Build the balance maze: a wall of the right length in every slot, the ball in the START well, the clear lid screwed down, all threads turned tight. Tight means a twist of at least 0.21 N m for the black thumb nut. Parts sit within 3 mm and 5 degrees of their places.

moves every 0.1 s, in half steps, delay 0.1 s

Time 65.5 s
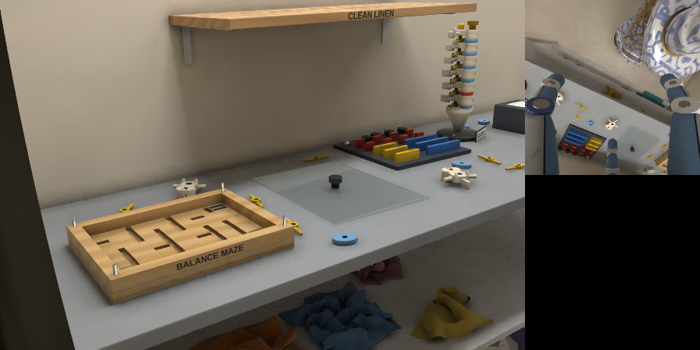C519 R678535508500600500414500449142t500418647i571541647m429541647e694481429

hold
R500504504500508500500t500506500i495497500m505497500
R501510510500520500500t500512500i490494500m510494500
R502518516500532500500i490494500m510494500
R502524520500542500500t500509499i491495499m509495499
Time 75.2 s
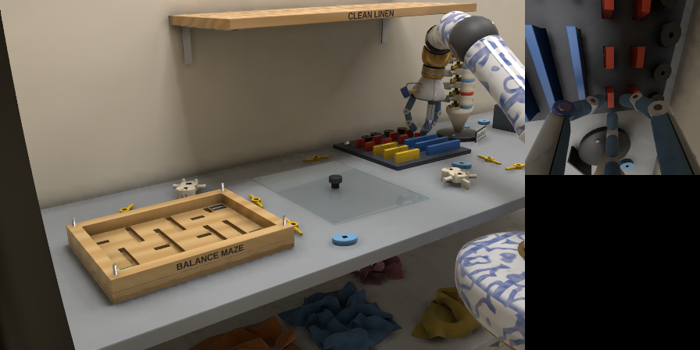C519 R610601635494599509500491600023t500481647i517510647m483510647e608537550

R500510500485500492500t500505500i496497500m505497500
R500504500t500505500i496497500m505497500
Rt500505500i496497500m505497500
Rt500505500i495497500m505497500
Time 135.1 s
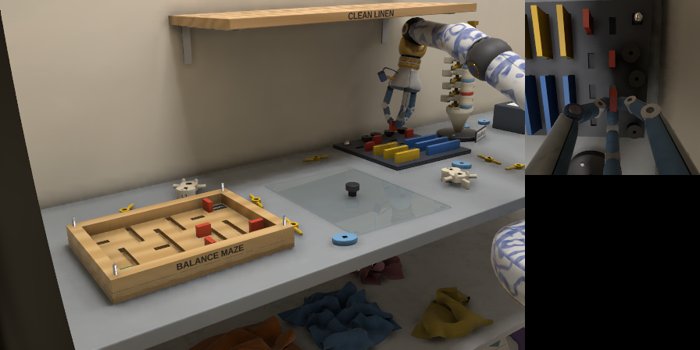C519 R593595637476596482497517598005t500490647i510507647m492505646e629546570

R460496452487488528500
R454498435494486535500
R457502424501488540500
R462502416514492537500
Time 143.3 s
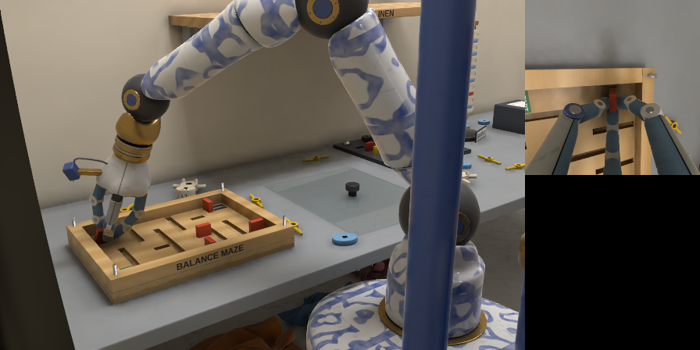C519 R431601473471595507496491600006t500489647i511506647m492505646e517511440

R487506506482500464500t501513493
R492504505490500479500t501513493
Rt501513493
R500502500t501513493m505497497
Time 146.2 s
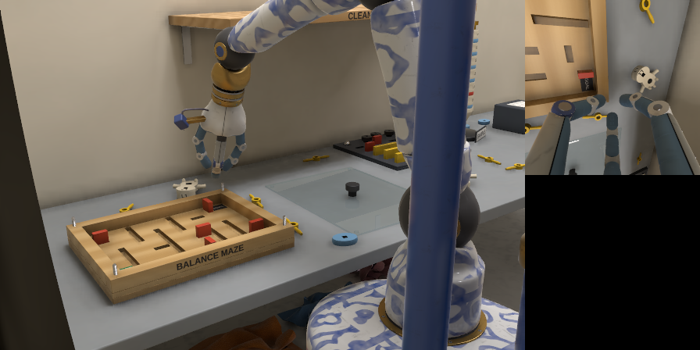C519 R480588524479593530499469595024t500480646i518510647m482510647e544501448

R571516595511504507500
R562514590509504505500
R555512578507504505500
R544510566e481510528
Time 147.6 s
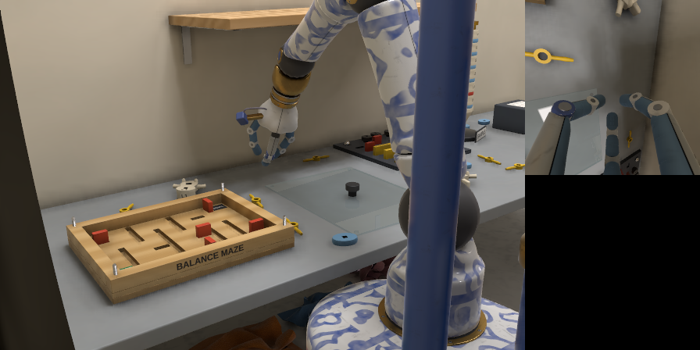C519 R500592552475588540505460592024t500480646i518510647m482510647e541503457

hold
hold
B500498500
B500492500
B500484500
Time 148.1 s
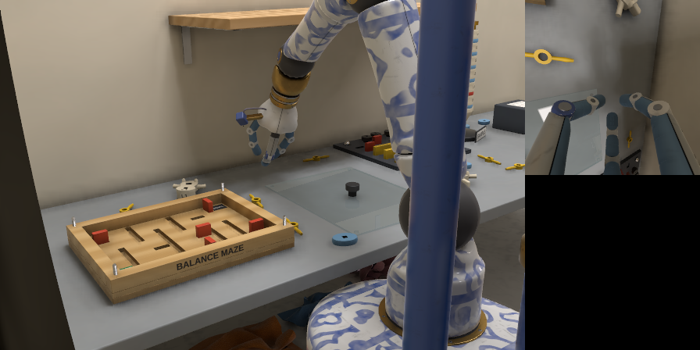C519 R501592553475588540505460592024t500480646i518510647m482510647e542503458

B500477500
B500470500
B501464500
B501458500
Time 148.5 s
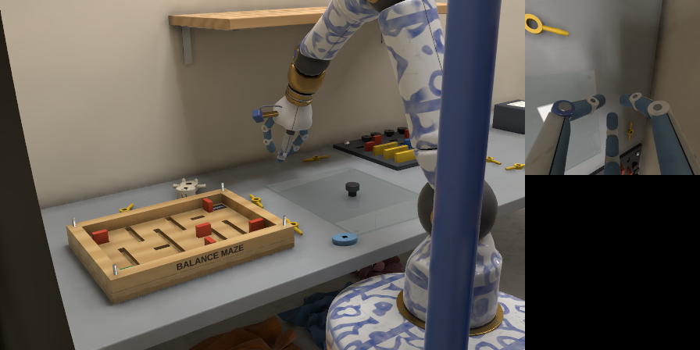C519 R514592561475588540505460592024t500480646i518510647m482510647e553503465

B500453500
B500448501
B501444501
B501442500
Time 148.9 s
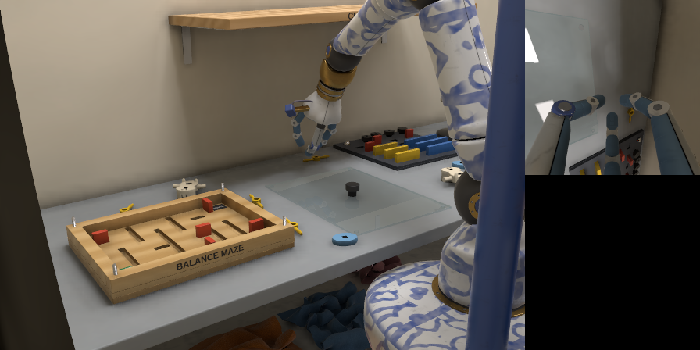C519 R534592574475588540505460592024t500480646i518510647m482510647e572503477

B500440500
B500439500
B501439500
B501440500
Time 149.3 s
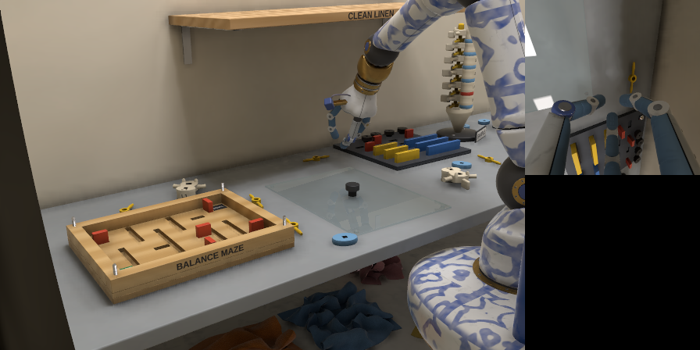C519 R553592586475588540505460592024t500480646i518510647m482510647e594503492

B501442500
B500445500
B500449501
B501453501
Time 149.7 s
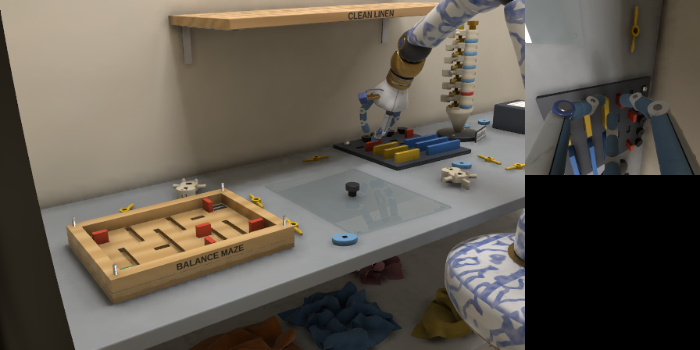C519 R576592601474588540505460592024t500480646i518510647m482510647e614503505

B501458500
B500465500
B500472500
B500478500
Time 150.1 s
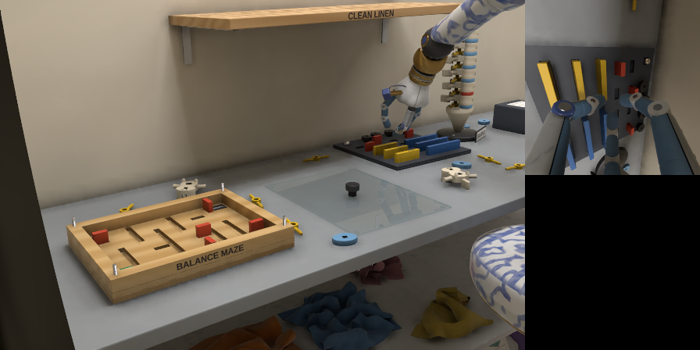C519 R587592608474588540505460592024t500480646i518510647m482510647e628503513

B500485500
B500493500
hold
hold
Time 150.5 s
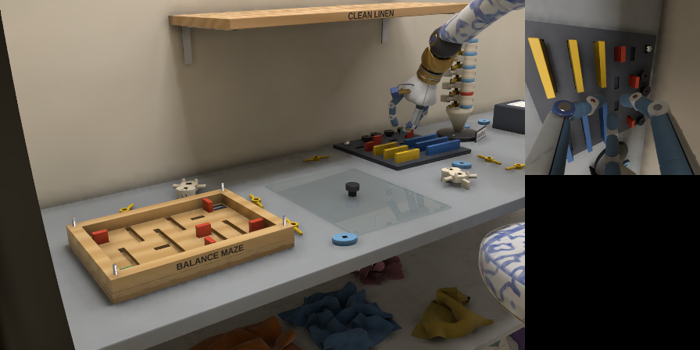C519 R590592610475588540505460592024t500480646i518510647m482510647e631503516

hold
hold
R497502506494490505500
R494504515491478511500
R490508521488470517500
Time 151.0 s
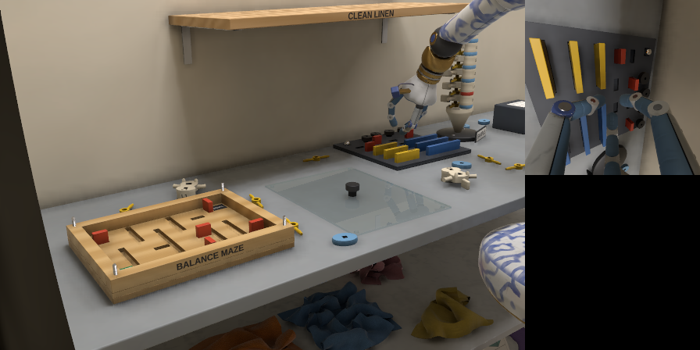C519 R589593612469589534499464593024t500480646i518510647m482510647e631504519

R487508526484464522500
R483508532483460524500
R478506537481458524500
R476504541474460521500
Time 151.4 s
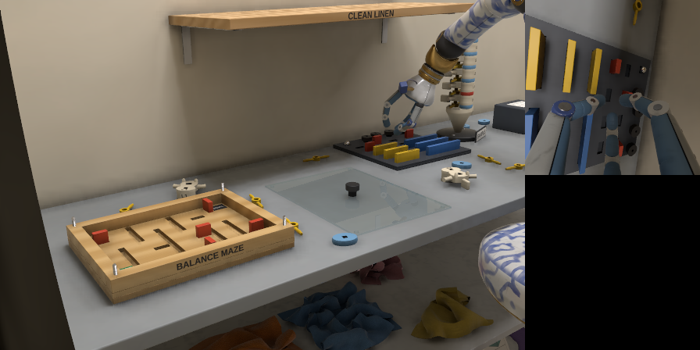C519 R584594618446584507474476594025t500480646i518510647m482510647e630511536

R475502545469468514500
R475500545463484494500
R476500541461500474500
R481504528473518459500
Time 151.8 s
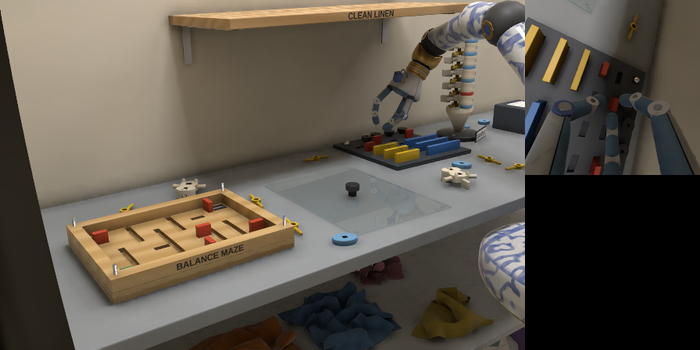C519 R580594626452586481465501594025t500480646i518510647m482510647e625532558

R486508516487530453500
R489506507497532458500
R493510507502530466500
R494508505505524471500
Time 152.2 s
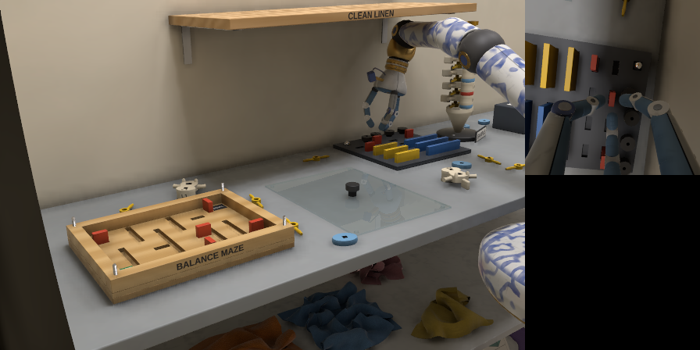C519 R578596629479597486492513599025t500480646i518510647m482510647e617541561

R496506502506518479500
R498502500505510489500
hold
R500500500
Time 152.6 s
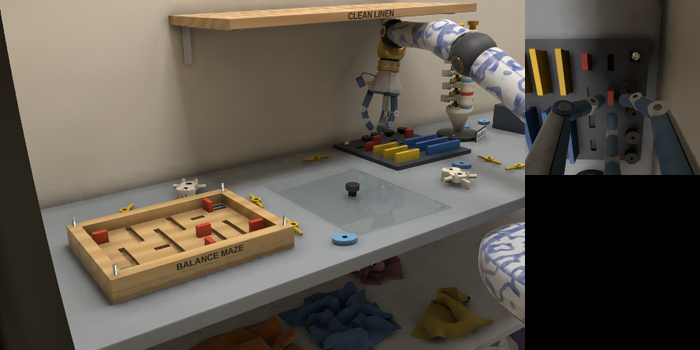C519 R578597629485598489499511599025t500480646i518510647m482510647e613541559

hold
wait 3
R502500502
hold
hold
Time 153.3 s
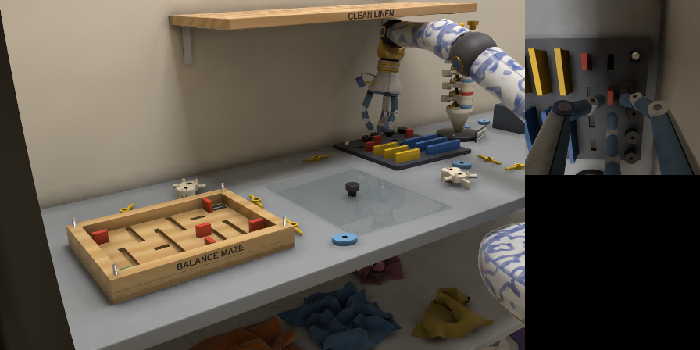C519 R578597630485598489499511599025t500480646i518510647m482510647e614542559

hold
R510502501503504494500
R520506502507508487500
R518514500510510485500
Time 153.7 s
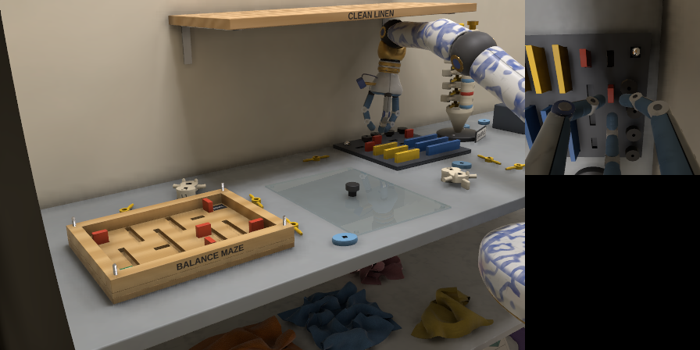C519 R581598630491599493503507600025t500480646i518510647m482510647e613540558

R508522501510510485500
R502526500509508487500
R500526500509508487500
R496514496505502491500
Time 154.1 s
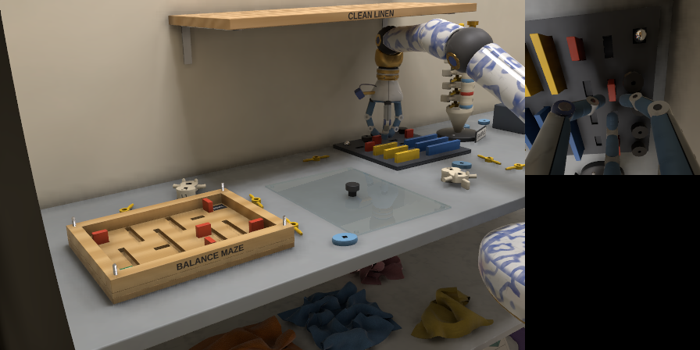C519 R582603630499600499510501600025t500480646i518510647m482510647e608538553

R491502495502494498500
R491500495500490500500
R489500495500490500500t500502500i497499500m503499500
R487500495500492500500t500505500i495498500m505498500
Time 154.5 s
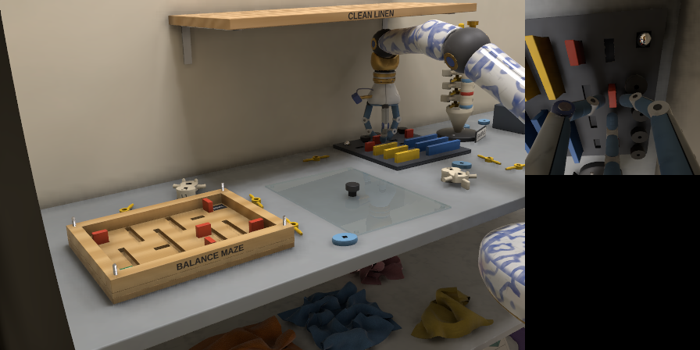C519 R580604629501600500504500600024t500480646i518510647m482510647e607538553

R489498495500492500500m505497500
Rt500505500i495497500m505497500
R498500498t500505500i495497500m505497500
Rt500505500m505497500
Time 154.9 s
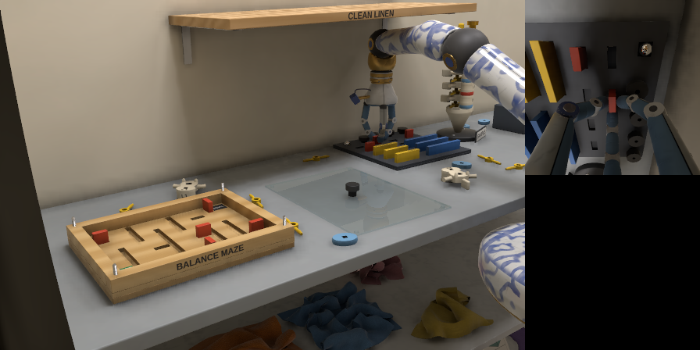C519 R579604629501600500500500600012t500486647i512507647m488507647e607538552

Rt500501500i499499500m505497500
Rt500502499i497497498m504498498
Rt500506497i491494495m509495495
Rt500509495i489493493m510494493
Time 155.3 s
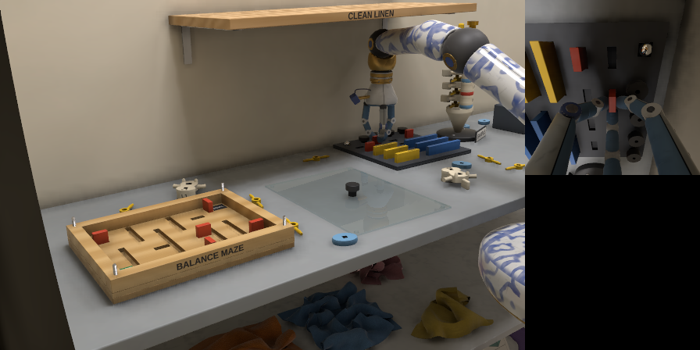C519 R579604629501600500500500600008t500487647i511506647m491505647e607538552

Rt500508496i489494494m509495494
R500496500
R502484500498500502500
R504470502495500507500
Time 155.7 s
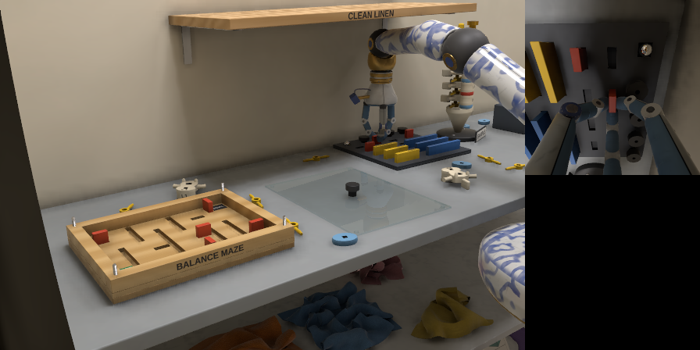C519 R579602628500600499500501600007t500488646i510506646m491505646e607538552

R505470506490500515500
R507478507484500522500
R511482507477500529500t500509496i489492493m510495494
R511480507476498533500t500510495i487491492m511494493
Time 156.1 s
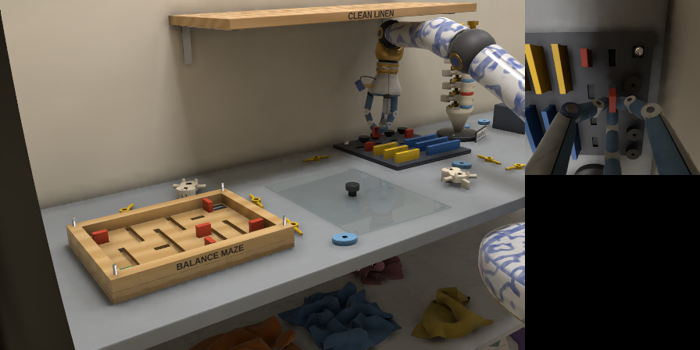C519 R579597629485598488499512599007t500488646i510506646m491505646e615541560

R512484501478494539500m512493493
R509488487485490542500t500510495
R505494469499486544500i487491492e525436469
R501502454511482545500
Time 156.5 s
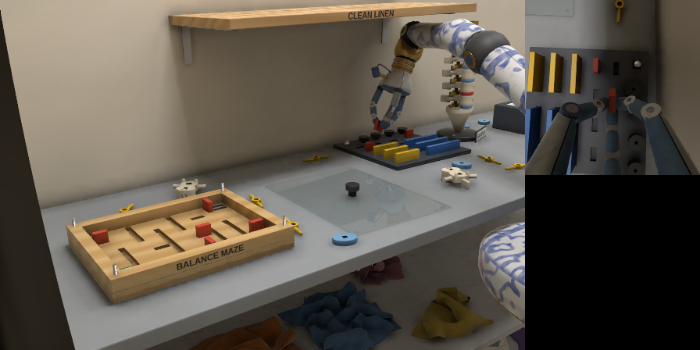C519 R580594626458588477487520597006t500488646i510506646m492504646e623537561

R495500436528480537500
R491498421549480525500
R483492403561476509500
R478488398564472495500
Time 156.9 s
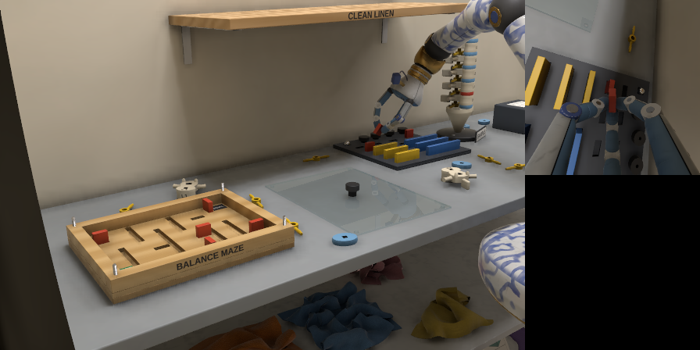C519 R577593610443582496469483594006t500488646i510506646m492504646e629513538

R469488403561466485500
R459486408556460478500i488490492m511494493
R454486415549456474500
R451488419543452471500
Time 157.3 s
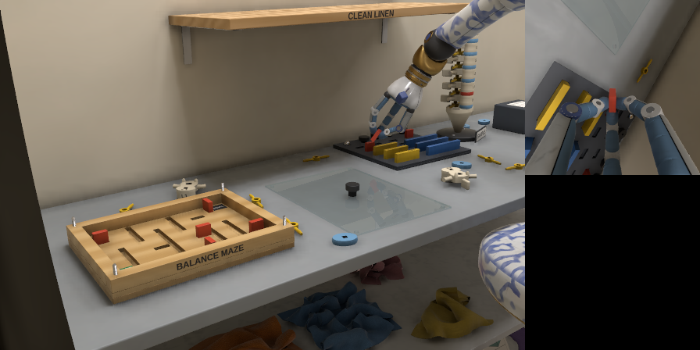C519 R569591590452586518440453565006t500488646i510506646m492504646e635502515

R449490425537448468500
R448492429532444466500
R448494433528442465500
R446496436524442465500
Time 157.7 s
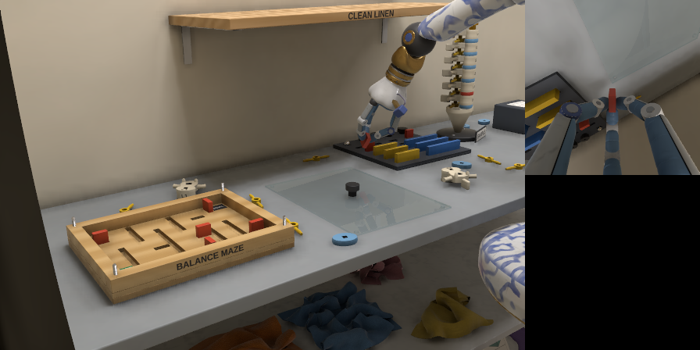C519 R558589575465591523411461521006t500488646i510506646m492504646e635501508

R447496438522442465500
R447498440520440466500
R447500440516438466500
R447500442514438466500
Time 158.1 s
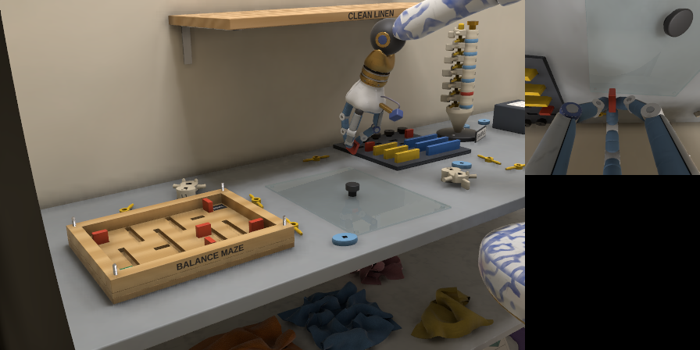C519 R546588561479595525405486473006t500488646i510506646m492504646e627503507

R447500442512438466500t501511494i488489492m510495494
R445500442511438469500
R445502442511436469500
R445502442510436467500
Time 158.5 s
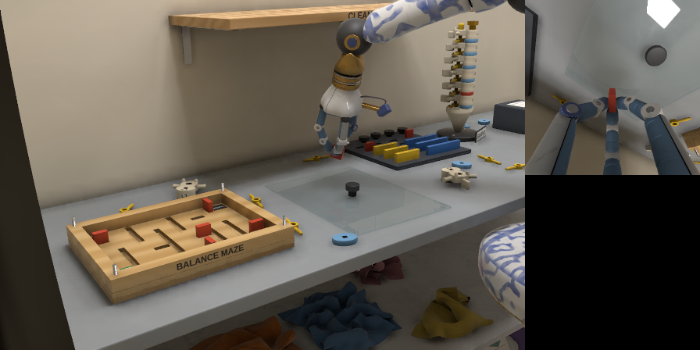C519 R533589547493596527433515427006t500488646i510506646m492505646e615507507

R445502444510438467500
R447504444508438467500
R450502447507442469500
R454502453505448471500e444540482
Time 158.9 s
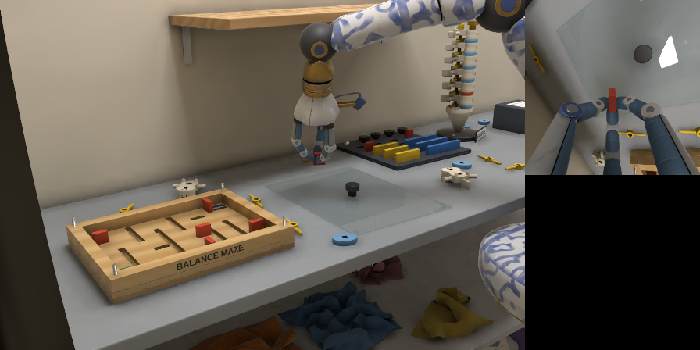C519 R523589536503595531473530409006t500488646i510506646m492505646e601516506

R463502460505456475500
R470504467504464479500
R479502478502476486500
hold
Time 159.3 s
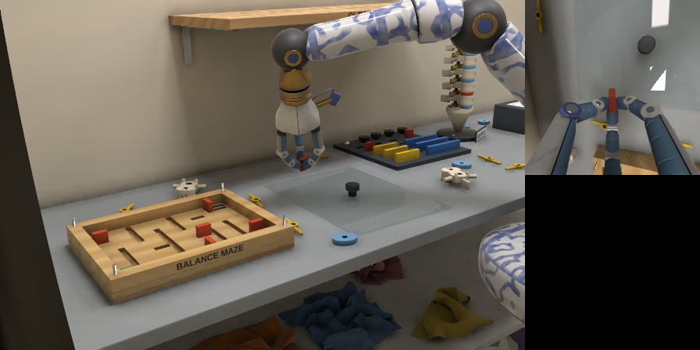C519 R517589529509593535504535406006t500488646i510506646m492505646e592523503

R498500498
Rt501511494i487489491m509494495
hold
hold
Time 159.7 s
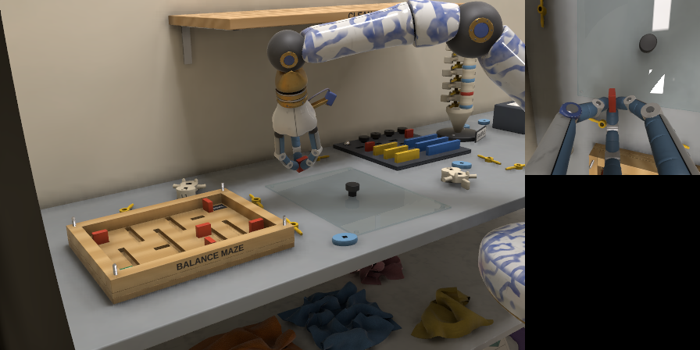C519 R516589529509593535505535406006t500488646i510506646m492504646e592524503

hold
B500503500
B500510500
B500518500
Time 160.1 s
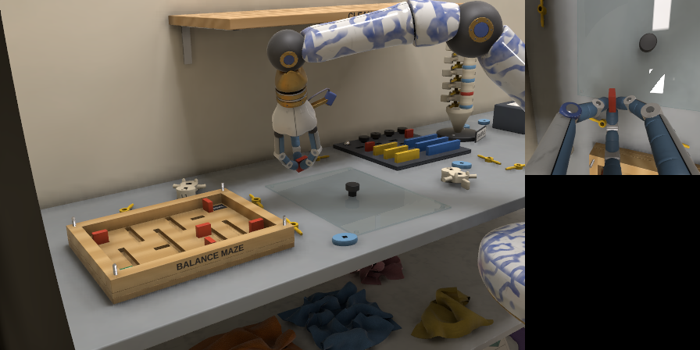C519 R515589528509593535504535406006t500488646i510506646m492504646e590524502

B500525500
B500531500
B500536500
B500540499
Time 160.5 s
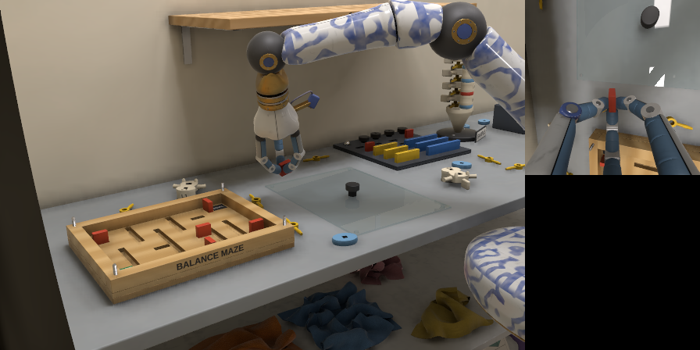C519 R504589521509593535504535406006t500488646i510506646m492504646e579524495

B500543499
Rt501511494m508495495 B500545500
B500546500
B500545500
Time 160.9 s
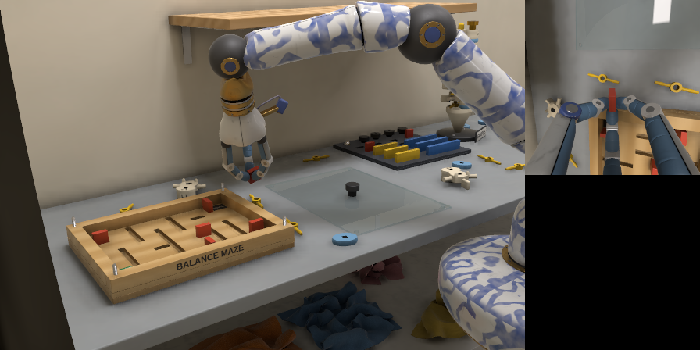C519 R487589510509593535504535406006t500488646i510506646m492504646e563524484

B499543500
B499540500
B500535499
B500529499
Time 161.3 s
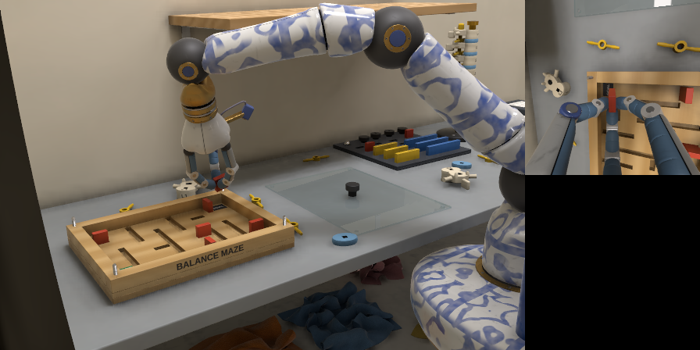C519 R472589501509593535504535406006t500488646i510506646m492504646e548524475

B500523500
B500516500
B500509500
Rt501512494m507495496
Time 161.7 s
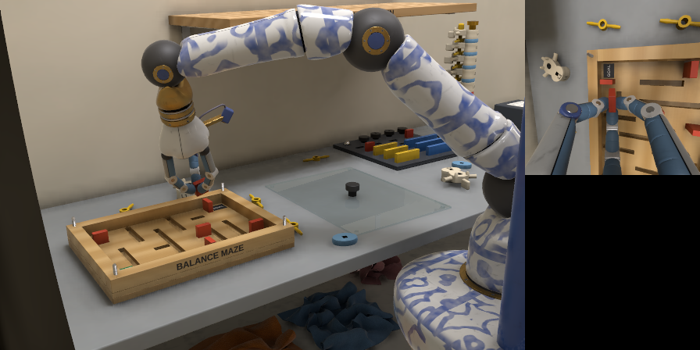C519 R466589497509593535504535406006t500488646i510506646m492504646e542524471

hold
Rt501511494
hold
hold
R493516495502498502500t501511494
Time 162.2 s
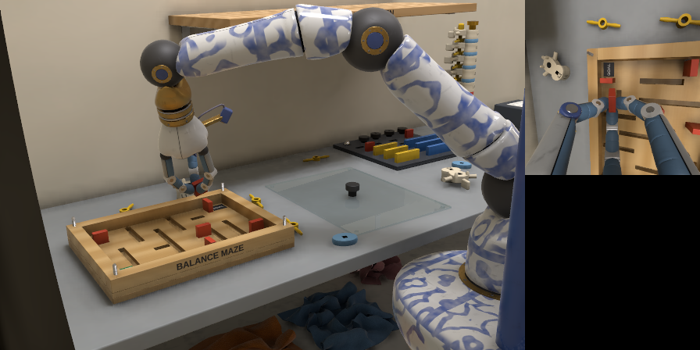C519 R466589497509593535504535406006t500488646i510506646m491504646e541524471

R489530489t501512494
R493534491t501512494
R498532498t501511494
R500528500t501511494
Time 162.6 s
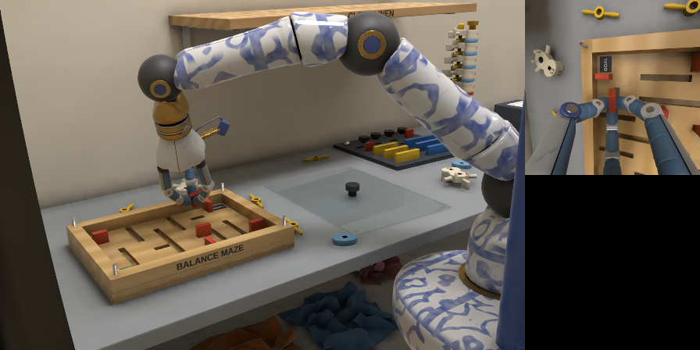C519 R465596496508593536505536407006t500488646i510506646m491504646e540525470

R500522500t501511494m507496496
R502516500t501512494
R502512500t501512494
R502506496t501511494
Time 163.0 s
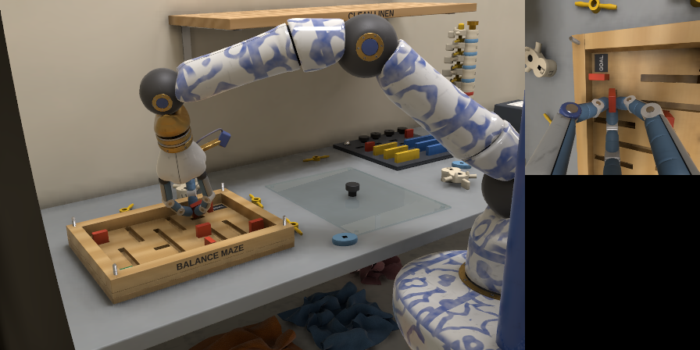C519 R465600496508593536505536407006t500488646i510506646m491504646e539526470

R501502492t501511494
R499502492t501511494
R498502496498500500500t501511494i487488490
R498502502484500500500t501511494i486488490
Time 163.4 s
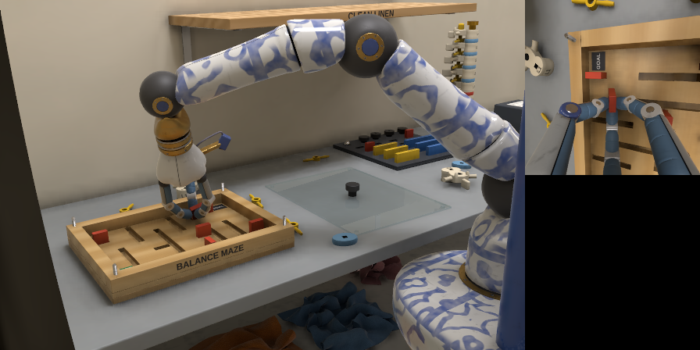C519 R465601495508593536505536407006t500488646i510506646m491504646e539526470

R499504510468500500500t501511494
R500506516458498501500t501512494i487488490
R500506518456498501500t501512494i488489491
R502506514472500499500t501511494
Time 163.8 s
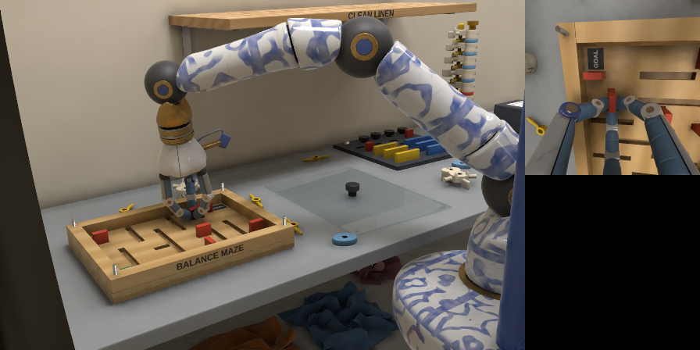C519 R464602496508599509505509401006t500488646i510506646m491504646e539528481

Rt501511494
R500500500498500500500t501511495
hold
Rt501509496i491491494m505497497
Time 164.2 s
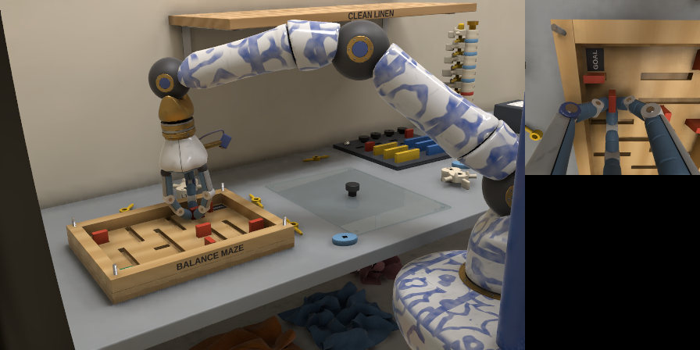C519 R464602497508600504505504400006t500487646i510506646m491504646e539529483

Rt500503498i497497498m502499499
R500500502t500499500i501500500m499500500
Rt500499500i501501500m499501500
Rt500498500i501501500m498501500
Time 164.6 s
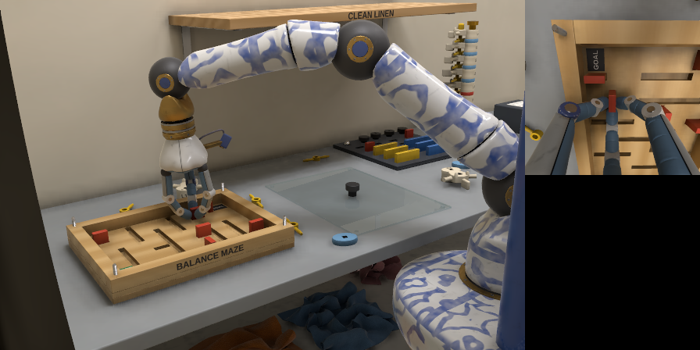C519 R464602497508600504505504400009t500486646i511507647m490505646e539529483

Rt500498500i502501500m498501500
Rt500496500i503501500m496502500
R500498500
R500492500t500498500i503502500m495503500
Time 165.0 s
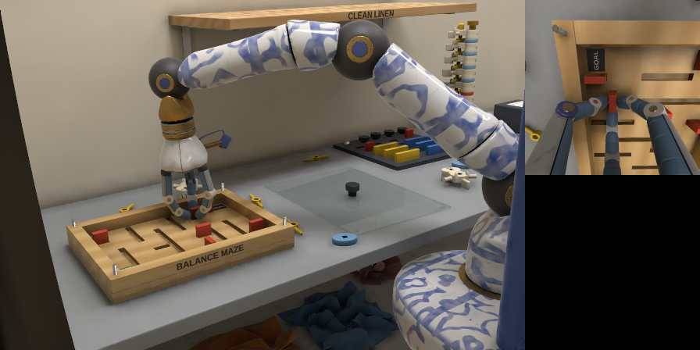C519 R464602497508600504505504400016t500482646i514508646m487506646e539529483

R502476500
R504462502500502500500t500498500i503502500m496503500
R513454509502510502500t500494500i506503500m494504500
R526452517507518507500
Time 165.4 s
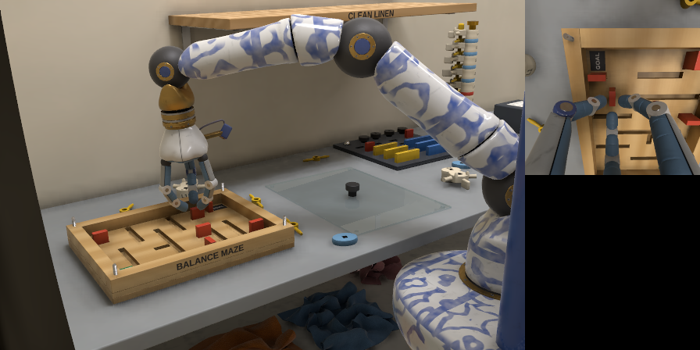C519 R466595498508600505502505400023t500480646i517510646m483509646e541526482

R552464532512532513500
R574480548514548519500
R585490561513558523500
R592494566509560525500
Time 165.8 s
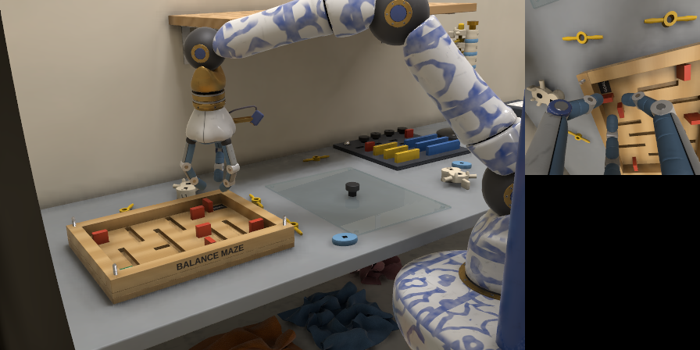C519 R480590508497599514468512406032t500476646i521512646m479512646e559511480

R595498572503562524500
R595500576497564523500
R592502580493564523500
R592502580491564523500
